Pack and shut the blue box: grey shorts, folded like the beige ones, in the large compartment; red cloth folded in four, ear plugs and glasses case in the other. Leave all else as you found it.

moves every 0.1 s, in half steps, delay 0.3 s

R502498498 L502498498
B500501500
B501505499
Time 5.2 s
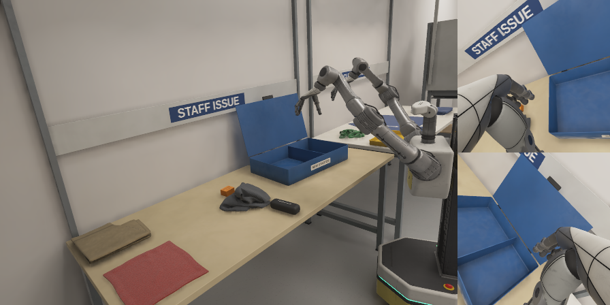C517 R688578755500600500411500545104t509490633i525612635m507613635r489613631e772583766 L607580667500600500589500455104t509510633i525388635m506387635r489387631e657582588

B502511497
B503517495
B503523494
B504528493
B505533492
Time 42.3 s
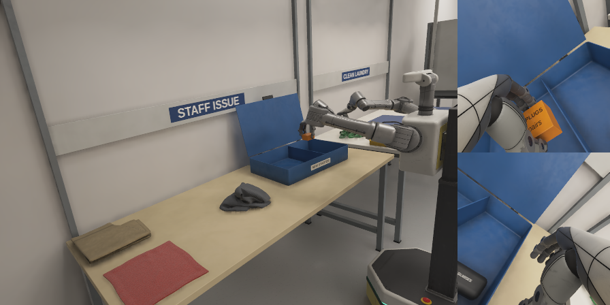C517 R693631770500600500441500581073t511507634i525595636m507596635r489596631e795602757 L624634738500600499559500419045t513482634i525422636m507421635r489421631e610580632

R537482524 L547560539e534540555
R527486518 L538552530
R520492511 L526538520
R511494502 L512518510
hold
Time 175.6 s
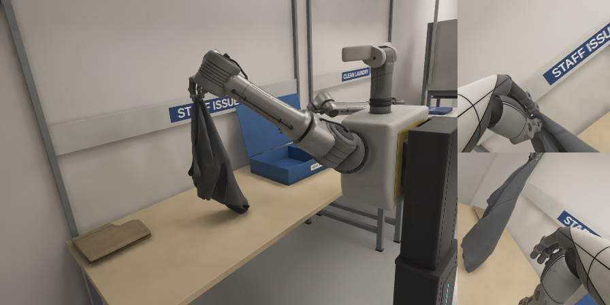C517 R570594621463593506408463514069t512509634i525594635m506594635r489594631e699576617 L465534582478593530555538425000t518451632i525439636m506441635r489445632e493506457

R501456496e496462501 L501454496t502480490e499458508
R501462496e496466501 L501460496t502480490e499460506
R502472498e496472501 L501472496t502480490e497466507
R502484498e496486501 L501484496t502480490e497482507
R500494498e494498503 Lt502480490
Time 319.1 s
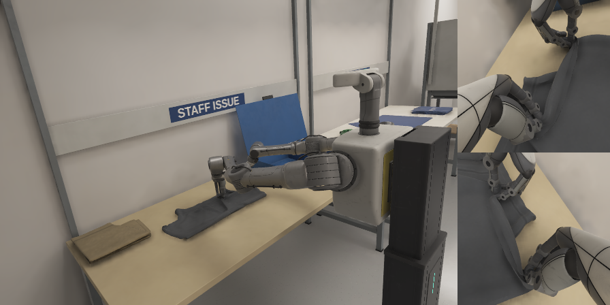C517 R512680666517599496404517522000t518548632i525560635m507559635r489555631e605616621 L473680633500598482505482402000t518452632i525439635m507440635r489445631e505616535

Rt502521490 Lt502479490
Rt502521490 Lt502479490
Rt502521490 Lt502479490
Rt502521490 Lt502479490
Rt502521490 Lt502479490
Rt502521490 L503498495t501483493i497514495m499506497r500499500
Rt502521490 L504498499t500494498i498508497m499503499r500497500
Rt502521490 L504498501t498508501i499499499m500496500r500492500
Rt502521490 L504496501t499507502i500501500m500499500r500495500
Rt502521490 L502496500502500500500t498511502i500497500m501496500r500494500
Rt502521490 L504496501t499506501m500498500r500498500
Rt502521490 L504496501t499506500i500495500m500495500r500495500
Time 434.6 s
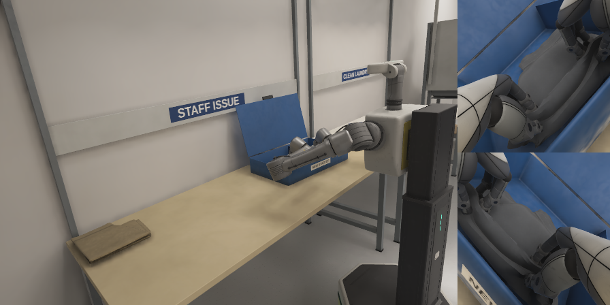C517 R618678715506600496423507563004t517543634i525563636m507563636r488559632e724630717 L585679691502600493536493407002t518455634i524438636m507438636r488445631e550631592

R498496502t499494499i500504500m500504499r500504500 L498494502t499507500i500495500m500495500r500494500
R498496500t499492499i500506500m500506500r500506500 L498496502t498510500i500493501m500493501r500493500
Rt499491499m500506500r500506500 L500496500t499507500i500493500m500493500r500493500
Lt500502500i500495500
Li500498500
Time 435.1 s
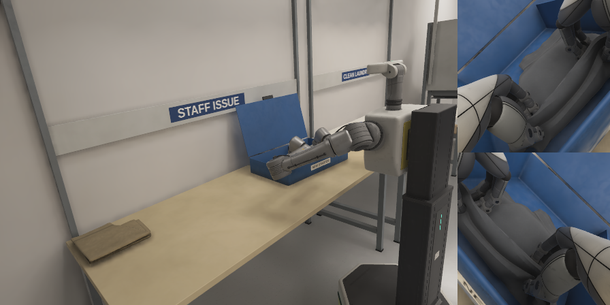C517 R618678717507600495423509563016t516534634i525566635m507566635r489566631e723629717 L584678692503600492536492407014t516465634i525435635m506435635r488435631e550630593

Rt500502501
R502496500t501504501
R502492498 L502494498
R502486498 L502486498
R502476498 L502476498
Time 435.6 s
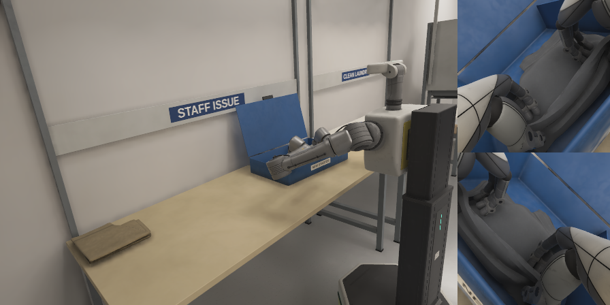C517 R618678717507600495423508563030t514526634i525571635m507571635r489572631e723629717 L584678692503600492536492407027t515471634i525428635m506429635r488428631e550630593

R502466498 L502466498
R502456498e494472511 L504456497
R503450495e494466513 L503448495
R503440495 L501440496498500500500
R504432497i500501500m500501500r500501500 L501430496m500499500r500499500e490456514
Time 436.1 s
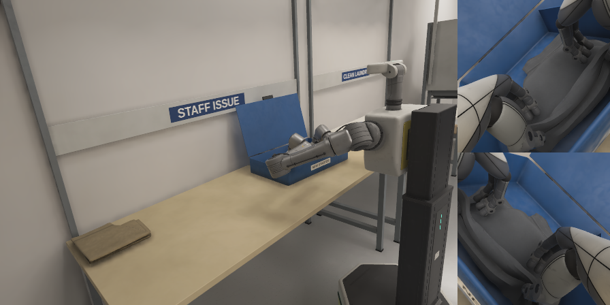C517 R618673717506600495423508563026t515529634i525572635m507572635r489572631e723627718 L584673692503600493536492407027t515471634i525428635m506428635r488428631e549628593

R502426498500498498500 L502426498498504500500e488450512
R502426502498494498500t500499500i500502500m500502500r500502500 L500428498498506500500t500501500i500498500m500498500r500498500
R506430511497488496500t500498500m500502500r500502500 L485430496496510499500t500502500m500498500
R515434526497484494500m500501500r500501500 L468432493494516499500m500499500
R521434541497482494500t500497500i500503500m500503500r500503500 L452434492493518497500t500503500i500497500m500498500r500497500
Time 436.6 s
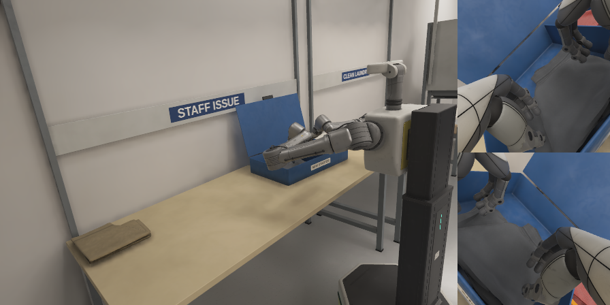C517 R618656716507600495422509562027t515529634i525572635m507572635r489573631e722617722 L585656691503600491534491407027t515471634i525428635m507428635r488427631e547618595

R528436554497482494500t500499500i500501500m500501500r500501500 L437436488493518497500t500501500i500499500m500499500r500499500
R534436567497482494500t499496500i500504500m500504500r500504500 L421436487496518499500t499504500i500497500m500496500r500496500
R537438575497482494500t500499500i500501500m500501500r500501500 L412440485496518499500t500501500i500499500m500499500r500499500
R534450567497486496500t499497500i500503500m500503500r500503500 L423452487496514499500t499503500i500497500m500497500r500497500
R527464550498490498500 L441464490496510499500
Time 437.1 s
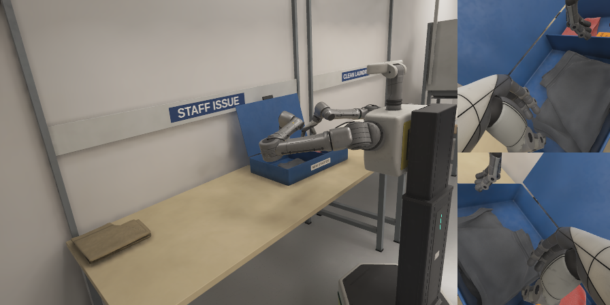C517 R623639727512599494414514549033t515526634i525575635m507575635r489576631e726604725 L573639689503599486520486403033t515473634i525425635m507425635r488424631e542605592

R517482528 L468480493498506500500
L489492496
hold
hold
R500498498
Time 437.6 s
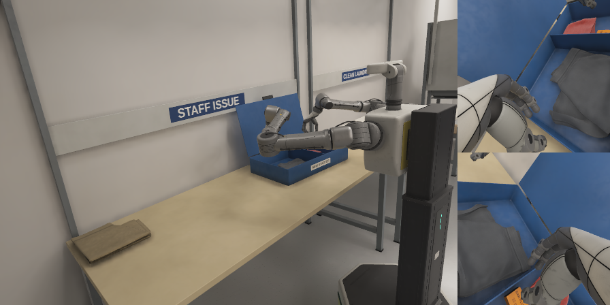C517 R630630740515599493410517540039t514523634i525578635m507579635r489579631e731595725 L557629687502598483510483402039t514477634i525422635m507422635r488421631e539597586

hold
R502494500500502500500t500499500i500501500m500501500r500501500 L499496492502502500500
R502488500502508502500 L493494481506504499500
R502478502505518503500t500498500i500502500m500502500r500502500 L486490464512506500500
R502468502507526505500 L481486448516508499500
R505462503509528507500t500497500i500502500m500502500r500502500 L476484441520510499500
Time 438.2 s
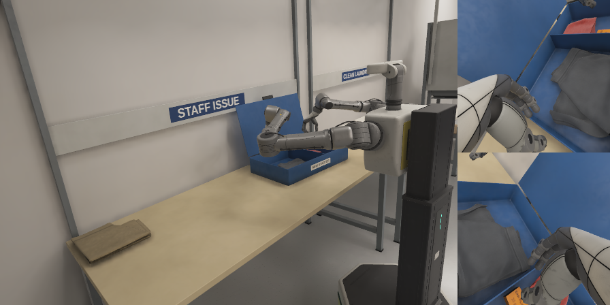C517 R630629740515599493410517541040t514523634i525579635m507579636r489579631e731595725 L557629687502599483510483402039t514477634i525422635m507422635r488421631e539597586

R505462503509530507500 L475484439520512497500
R503464506509530507500t500498500i500502500m500502500r500502500 L475484439520512497500e494496406
R503464508509530507500t500498500 L476484441520512499500e498490407
R505464505509530507500t500498500i500502500m500502500r500502500 L474484442520512499500
R505464505509530507500t500498500r500502500 L476486441520512497500
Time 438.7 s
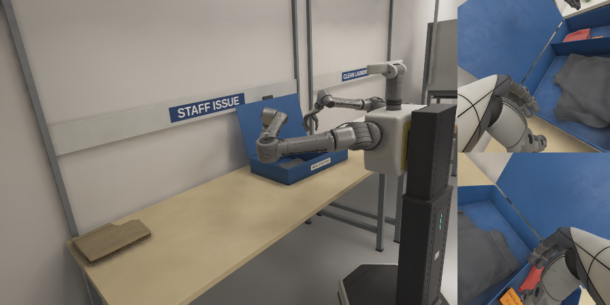C517 R630622742509599496421510560045t514520634i525581635m507582636r489582631e732592725 L552626675502600498502498400039t514477634i525422635m507422635r488421631e536598566

R503464506509530507500t500498500i500502500m500502500r500502500 L473484440520510497500
R503464506509530507500t500498500i500502500m500502500r500502500e484480501 L475486439520510497500
R505464505509530507500t500498500i500502500m500502500r500502500 L476484441520512497500
R505462505509530507500t500498500i500502500m500502500r500502500 L476486441520512499500
R505464505507530507500t500498500i500502500m500502500r500502500 L474486442520512499500
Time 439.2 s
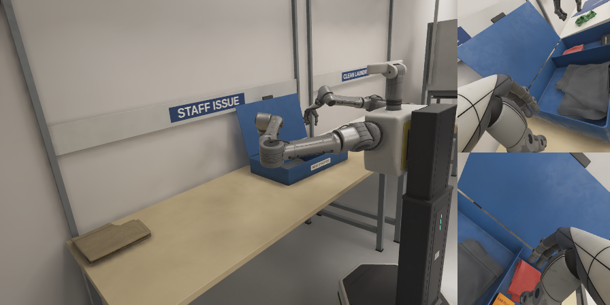C517 R630612744503600503441499580050t513518634i525584635m507584636r489585631e730589726 L545622660504598517491517402039t514477634i525422635m507421635r488421631e537594540

R505464505507530507500t500498500i500502500m500502500r500502500 L474486442520512497500
R503468506509528505500t500498500i500502500m500502500r500502500 L479486449518510497500
R503476504507522505500 L485488460514508498500
R504484501505512503500 L489492473508506499500
hold
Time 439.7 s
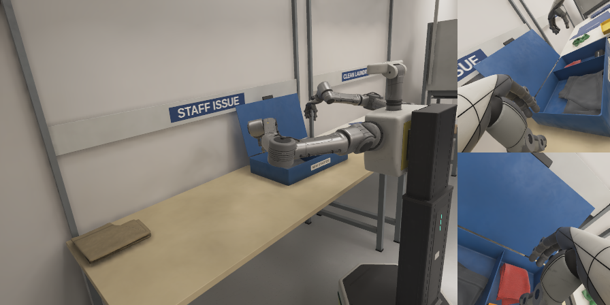C517 R631603746497599510466490593056t513515634i525587635m507587636r489588631e726584725 L538618645508593535481536409039t514477634i525422635m507421635r488421631e544586519

R504498501
hold
hold
L504498497
hold
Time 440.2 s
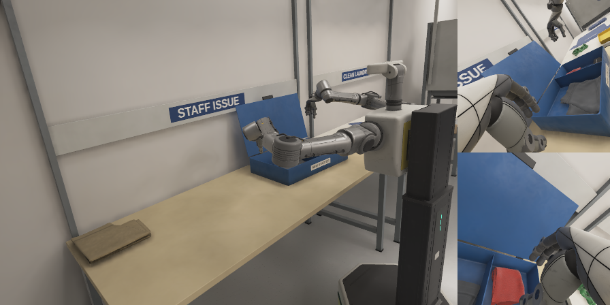C517 R631599747497599514476486596058t513514634i525588635m507588636r488589631e723583725 L535617640510591541478542412039t514477634i525422635m507421635r488421631e547585514

R504500499 L506500497
R506500499
hold
hold
hold
R502496500 L504494497
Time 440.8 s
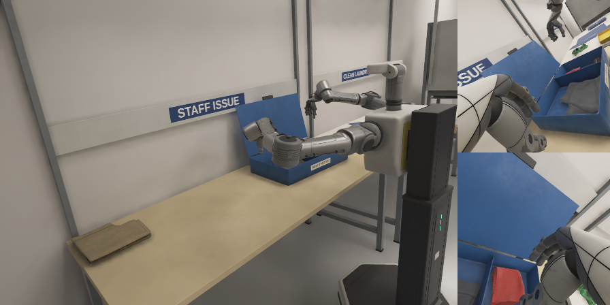C517 R631600747497599514476486596058t513514634i525588635m507588636r488589631e723583725 L535617640510591541478542412039t514477634i525422635m507421635r488421631e547585514

R502488500e496488501 L504486497e499490504
R504474499e496474501 L504472499e497476505
R504460499e496462501 L502460500e497466505
R504452497e496454501 L504450497e497460505
R504444497e494450499 L504442497e498456502
R504440499e494450499 L504442497e497458505
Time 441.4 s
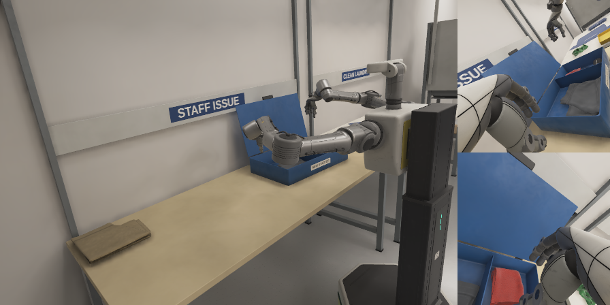C517 R631597747497599514476486596058t513514634i525588635m507588636r488589631e723580725 L535614640510591541478542412039t514477634i525422635m507421635r488421631e547581514

R504448499e494454499 L502448500e497460505
R502454500e496456501 L502454500e497462505
R502454500e496456501 L504452499e497460505
R504450499e496454501 L504450497e497460505
R506452499e496454501 L504450497e497460505
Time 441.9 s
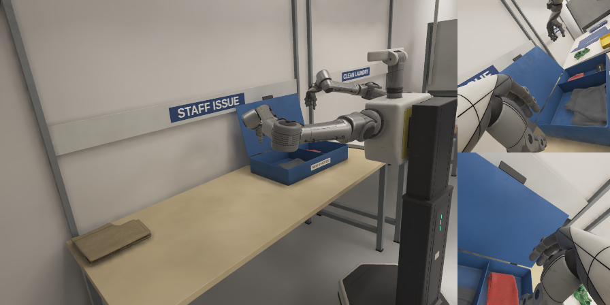C517 R631583747497599514476486596058t513514634i525588635m507589636r488589631e723567725 L535601640510591541478542412039t514477634i525422635m507421635r488421631e547569514

R504454499e496454501 L504452497e497460505
R504454499e496454501 L504452499e497460505
R504452499e496454501 L502450500e497460505
R504452499e496456501 L504452499e497462505
R504458499e496458501 L504458497e497464505
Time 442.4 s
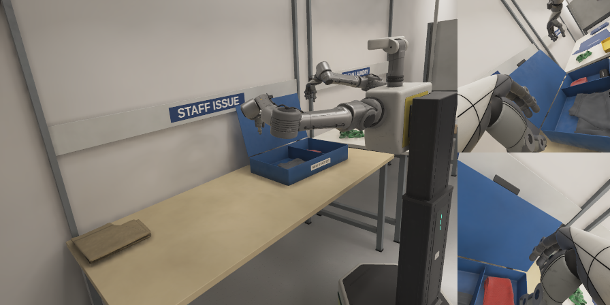C517 R631571747497599514476486596058t513514634i525588635m507589636r488589631e723555725 L535588640510591541478542412039t514477634i525422635m507421635r488421631e547556513

R504470499e498466500 L504470497e497470505
R504484499 L504484497
L504494499
hold
hold
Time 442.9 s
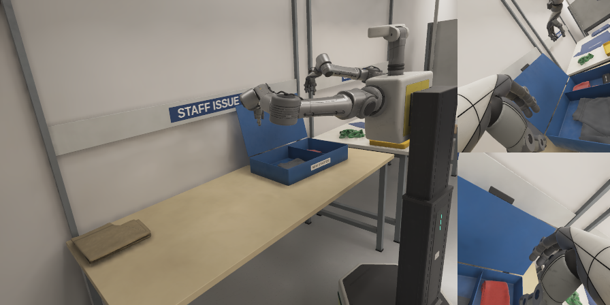C517 R631560747497599514476486596058t513514634i525588635m507589636r488589631e723543725 L535578640510591541478542412039t514477634i525422635m507421635r488421631e547544513

hold
R502498500
R487498506504498501500
R466498514509494503500i500499500m500499500r500499500
R443500524515490506500
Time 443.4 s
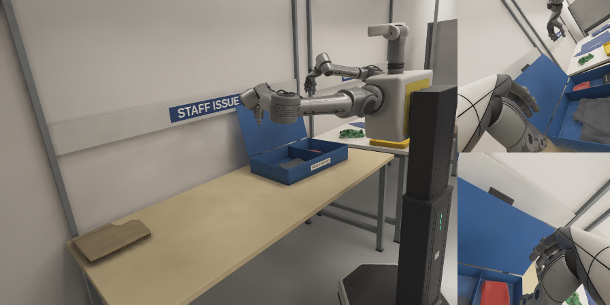C517 R631560747497599514476486596058t513514634i525588635m507589636r488589631e724543725 L535577640510591541478542412039t514477634i525422635m507421635r488421631e547544514

R428502531520486509500t500501500
R425500535522486510500m500499500
R427500535522484510500t500502500i500499500m500499500r500499500e459510495
R433502536522484510500t500504500i499498500m500498500
R437502537522484510500t500501500r500499500
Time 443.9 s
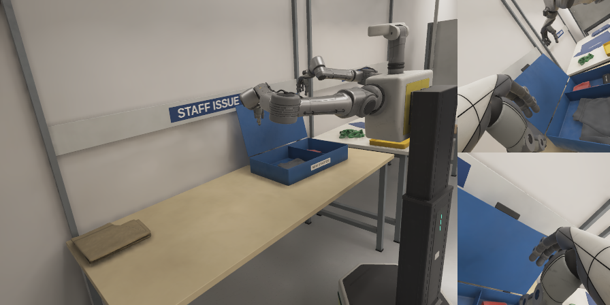C517 R619560752492597522470476592058t513514634i525587635m507588636r489588631e716545725 L535577640510591541478542412039t514477634i525422635m507421635r488421631e547544514

R441504536520486511500t500503500i500498500m500498500r500499500
R446502538520486511500t500501500i500499500m500499500r500499500
R450504539518488509500t500500499r500499500
R452504539516490509500t500499500r500499500
R454504538514490510500e468516491
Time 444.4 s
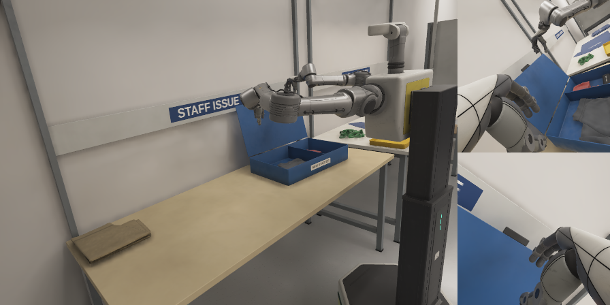C517 R600560762482591538461458582053t513517634i525585635m507586636r489587631e707548724 L535577640510591541478542412039t514477634i525422635m507421635r488421631e547544513

R458506538514490510500t500501500m500499500r500499500e472516491
R459506535514492510500t500501500e466518490
R462506537514492510500r500499500e465522488
R464508537514492510500i500499500e463522488
R467506534512492510500
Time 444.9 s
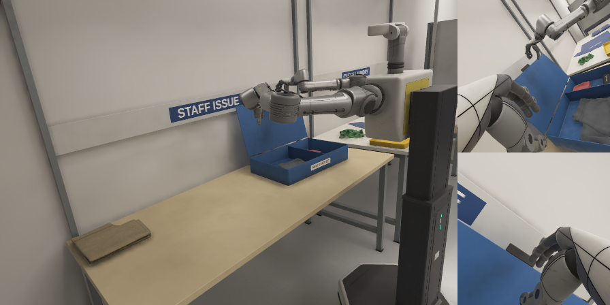C517 R584562774471583547456444571051t513517634i525585635m507585636r489586631e699552722 L535577640510591541478542412039t514477634i525422635m507421635r488421631e547544513

R478506526510494508500
R487502518509494507500
R496500511
R503500504
R504498499500500502500
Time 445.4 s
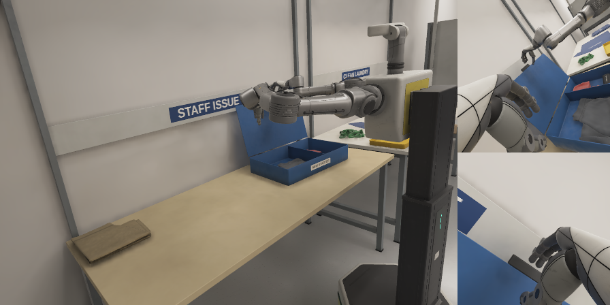C517 R575564782463577553456436563050t513517634i525584635m507584636r489585631e691556719 L535577640510591541478542412039t514477634i525422635m507421635r488421631e547544513

hold
R504498499
hold
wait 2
R506498499
hold
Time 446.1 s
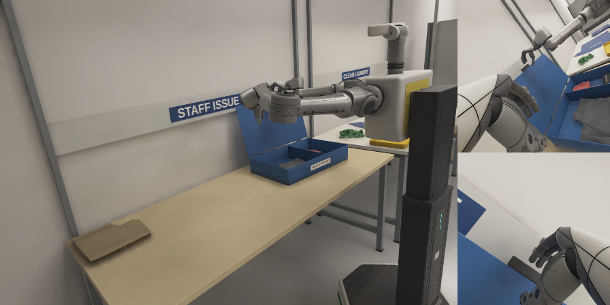C517 R574564784461575554456433560050t513517634i525584635m507584636r489585631e691558719 L535577640510591541478542412039t514477634i525422635m507421635r488421631e547544513

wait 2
R496498511
R488498522
R477502532
R476504539i500501500
R477506534
R486506527
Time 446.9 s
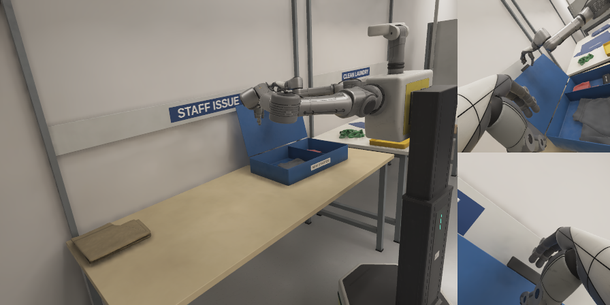C517 R573564786461575554456434561050t513517634i525584635m507584636r489585631e688558718 L535577640510591541478542412039t514477634i525422635m507421635r488421631e547544513

R494508515
R499510508
R503514504
R502516500
R504516499
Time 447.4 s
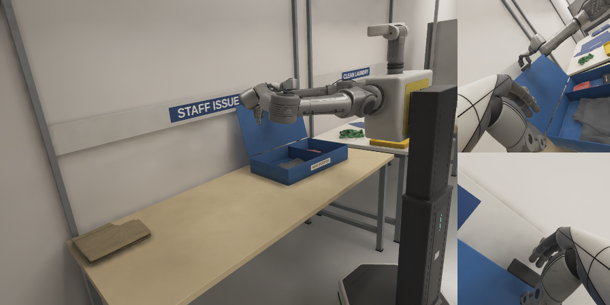C517 R567566794461575554456434561051t513517634i525585635m507584636r489585631e677557712 L535577640510591541478542412039t514477634i525422635m507421635r488421631e547544513

R504516499
R506514497
R507512495
R509512494
R509512492i500499500e500506498
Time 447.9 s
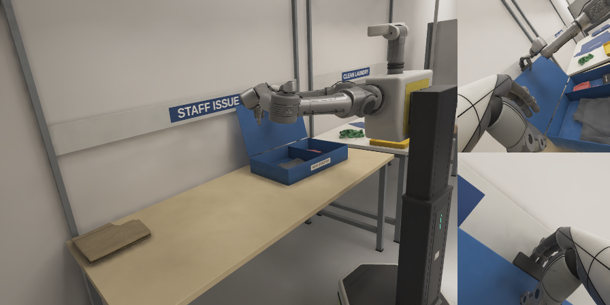C517 R566571795461575554456433560051t513517634i525585635m507584636r489585631e675560711 L535577640510591541478542412039t514477634i525422635m507421635r488421631e547544513

R509510492i500498500e498506498
R509508494e494504499
Ri500495500
hold
Ri500494500
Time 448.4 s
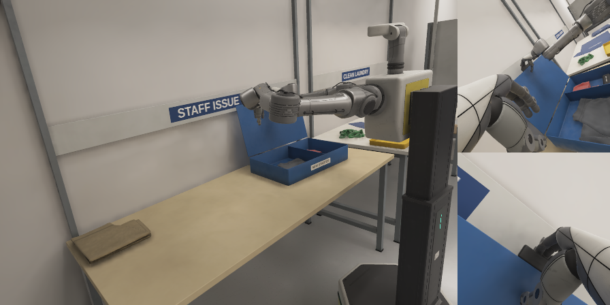C517 R567574794461574554456433560052t513517634i525588635m507584636r489586631e677562711 L535577640510591541478542412039t514477634i525422635m507421635r488421631e547544513

Ri500493500
R505502495t500501500i500497500m500499500r500499500
R510498490t500500499i499495500m499500500r501500500
R515494481t500501500i499498500m500499500r500499500
R524490472t500505500i499496500m500498500r500495500
R530488464498500498500t500508499i500495499m500497499
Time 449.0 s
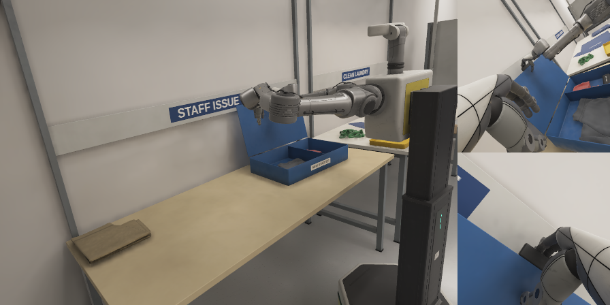C517 R567575794461574554457433561052t513518634i525588635m507584636r489585631e678562712 L535577640510591541478542412039t514477634i525422635m507421635r488421631e547544513

R534486460t500510498i500493499m500497499
R533488458t500504500i500496500m500499500
R531490458t499495501m500501501r500502500e539498514
R532490460t499495501i500501500m500501500r500501500e535492514
R532490460t499496500i500497500m500499500e532498511
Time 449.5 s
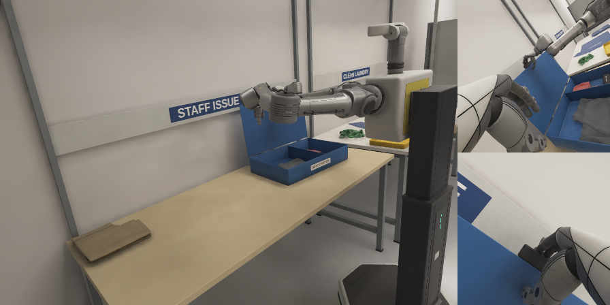C517 R573572785461575553456434561039t515526633i525583635m506581635r489580631e688562717 L535577640510591541478542412039t514477634i525422635m507421635r488421631e547544513

R532492460t500500501i500498500m500498500r500498500e530500509
R532492460t500501500i500500501m500499500r500497500e528502507
R533496458t500507499i500499500m500499500r500498500e530504507
R533498458t501511498i500495499m500497499
R532500460t500508499i500495499r500499500
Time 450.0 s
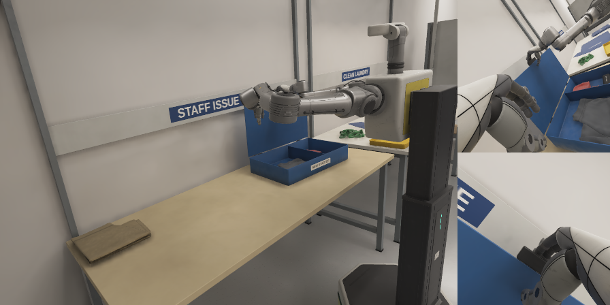C517 R581570775461575554456434561043t514522634i525581635m506580635r489580631e699562721 L535577640510591541478542412039t514477634i525422635m507421635r488421631e547544513

R532498460500500500500t499497501i500500501m500499500
R532500460t499494501i500499501m500499501r500498500
R532502460t499500500i500499500
R532502460500500502500t500499500e521506503
R532504460t500502500i500498500r500497500e523506502
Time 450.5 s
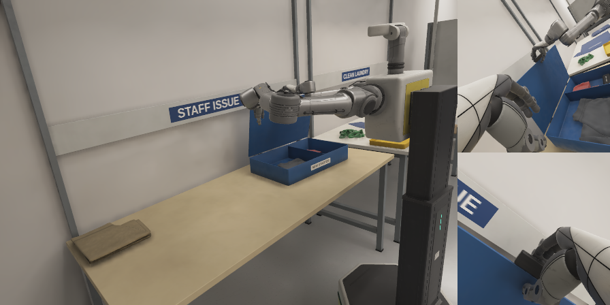C517 R588570765461575554456434561032t515530633i525578635m506577635r489578631e707564723 L535577640510591541478542412039t514477634i525422635m507421635r488421631e547544513

R532504460t500499500m500499500r500499500e516506501
R530506460502500500500t500503500i500499500r500497500e518508501
R530508462t501508498i500498499m500498499r500496500
R530512462t501512498i500496499m500497499
R530512460t501508498i500498499m500498499r500498500
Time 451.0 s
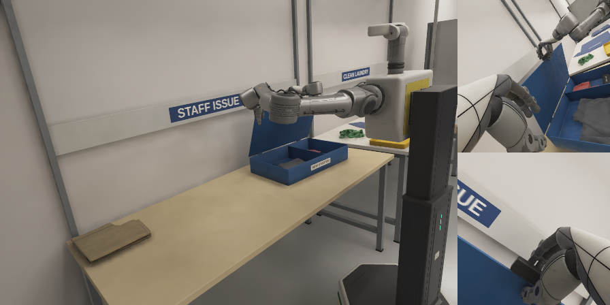C517 R595572754460574554457433561036t514524634i525576636m506576636r489575631e714566724 L535577640510591541478542412039t514477634i525422635m507421635r488421631e547544513

R530514460500500500500t500507499i500498500
R530514462t499496501i500502501m500501501r500504500
R525512469t499495502e512510498
R519510479t499494502r500503500e506504499
R510504490t500498500e502502500
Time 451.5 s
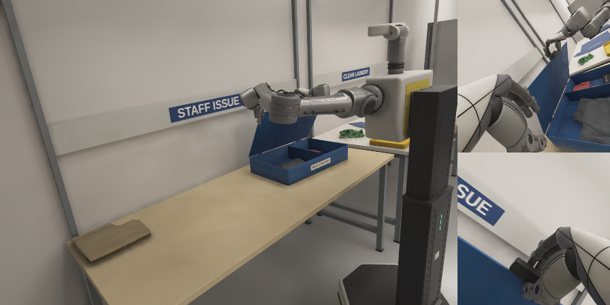C517 R603576743460574555457432560025t515531633i525572635m506574634r489571631e720570723 L535577640510591541478542412039t514477634i525422635m507421635r488421631e547544514

Re498500500
R502498502500500502500t501503499
R502498502t501505499
hold
R504498499t501506500
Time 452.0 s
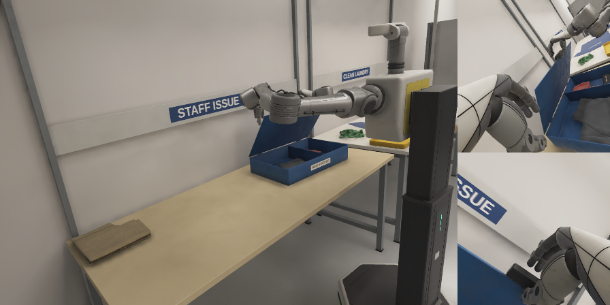C517 R606578739460574555457432560036t514522635i525574635m506575636r489575631e722572723 L535577640510591541478542412039t514477634i525422635m507421635r488421631e547544514

R507502493t501506500
R514508485502500500500t501507499
R520516476
R525524469502500502500t501506499
R524528465e511524494
R526530465502500502500e511522494
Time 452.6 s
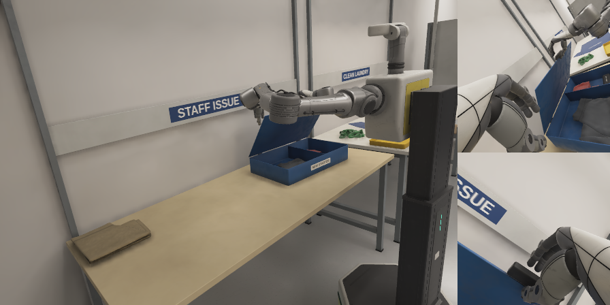C517 R607579739460573555457432560033t514525635i525574635m506575636r489575631e723573723 L535577640510591541478542412039t514477634i525422635m507421635r488421631e547544514

R524530465e509524492
R525534467e508530490
R525534467502500502500e508528490
R525536467t501504499e510528490
R525536467e508528488
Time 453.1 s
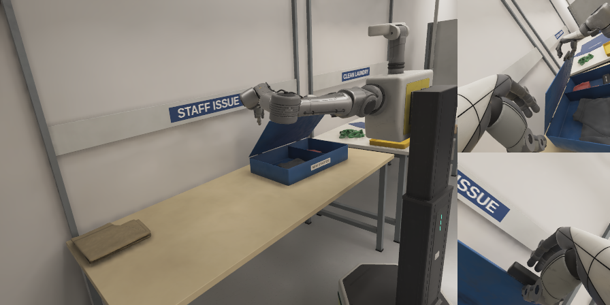C517 R613587730459572556458430558031t515527634i525574635m506575636r489575631e726579721 L535577640510591541478542412039t514477634i525422635m507421635r488421631e547544514

R527538467t501504499e510530488
R526542465500500502500e510532486
R525542467
R525544469502500500500
R523544470
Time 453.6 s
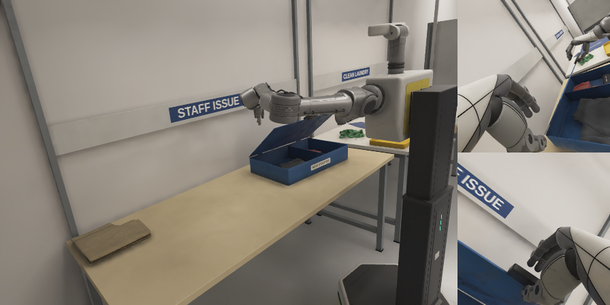C517 R619597721458571557459429557032t515527634i525574635m506575636r489575631e729587718 L535577640510591541478542412039t514477634i525422635m507421635r488421631e547544514

R523546470502500502500e509530484
R522548474e511528484
R520550476e511530482
R520552476502500502500e511530482
R520552476t501505499e511530480
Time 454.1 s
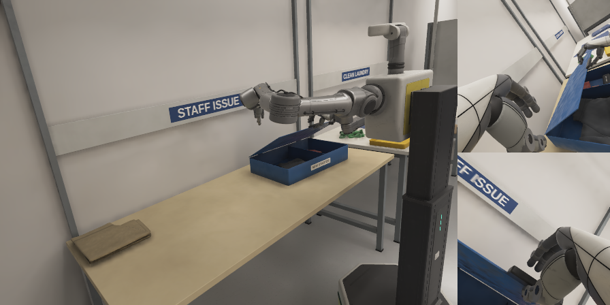C517 R625609713457569558459428556032t515526634i525574635m506575636r489575631e733596714 L535577640510591541478542412039t514477634i525422635m507421635r488421631e547544514

R519550479e511528480
R515548481500500502500e509526482
R513548483502500502500e507524483
R514546485t501505499e506520485
R512546486e506518485
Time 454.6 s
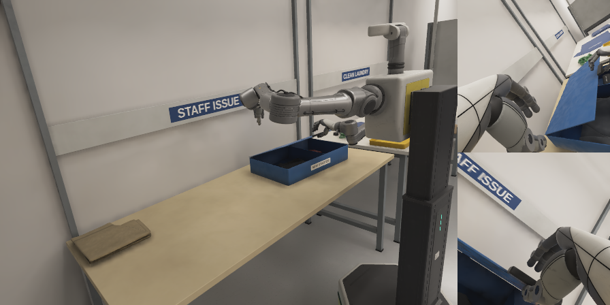C517 R629623707457568560460426555032t515527634i525574635m506575636r489575631e737604709 L535577640510591541478542412039t514477634i525422635m507421635r488421631e547544514

R510546488500500500500e506520485
R510544488500500502500e504518485
R510540490
R509536492
R507534495500500500500
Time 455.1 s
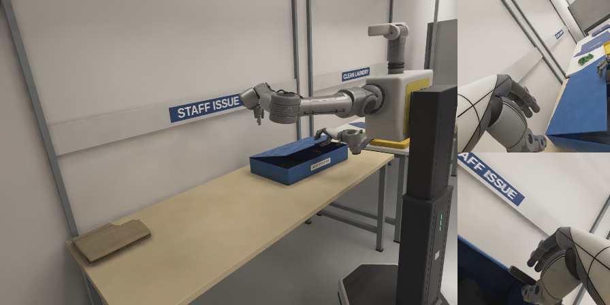C517 R632636704456566561461425554031t515527634i525574635m506575636r489575631e738610704 L535577640510591541478542412039t514477634i525422635m507421635r488421631e547544514

R505530495
R505526495502500502500
R506524497e495506497
R504518497
R504510499t501504500
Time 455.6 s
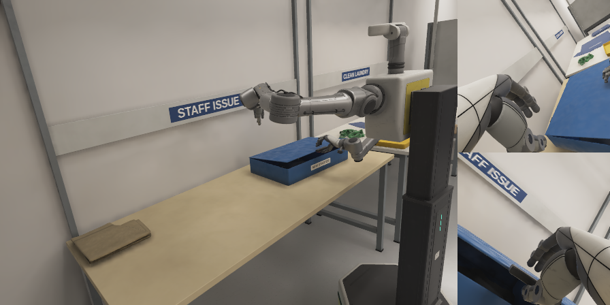C517 R633647702456565561462424553031t515527634i525574635m506575636r489575631e739615701 L535577640510591541478542412039t514477634i525422635m507421635r488421631e547544514

hold
hold
hold
R502502500t501505499
R502506500
